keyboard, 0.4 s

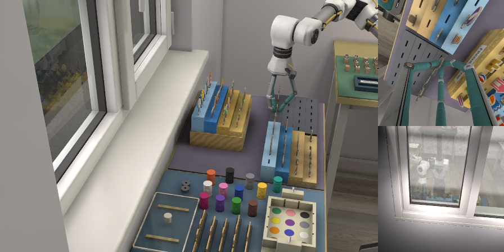R 301 868 1456, 0 100 0, -98 0 22, 3, tips 0 -11 200, 6 4 200, -6 3 200. Base. Camera 937, 0 54 84, 100 0 0

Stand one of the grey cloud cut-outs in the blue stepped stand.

> a11 r74 s47 z6 thumb 0 16 -5 index -14 -8 -8 middle 20 -11 -8
